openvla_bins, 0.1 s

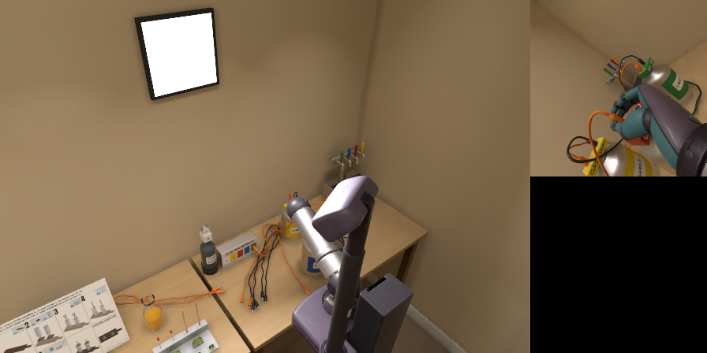R 307 181 1834, -58 -52 63, 82 -37 45, 9, tips 15 34 124, 25 57 125, 6 58 125, -10 43 56, -22 42 51. Base. Camera 2266, 0 -81 -58

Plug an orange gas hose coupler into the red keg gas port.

128 129 129 129 128 128 0 128 128 128 128 128 128 128 128 128 128 128 128 128 128 128 128 128 128
